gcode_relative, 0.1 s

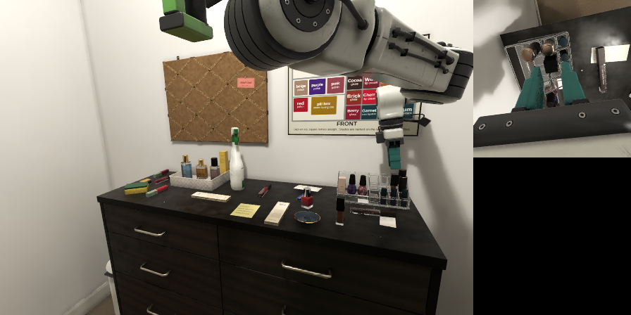R 944 -224 141, 0 -15 -99, -100 0 0, 29. Base. Camera 16 -87 361, 88 43 -22, 43 -90 -5

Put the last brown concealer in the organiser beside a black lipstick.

G91 G1 X-14.1 Y10.1 Z14.3 A0.0 B0.0 C0.0 S41.2
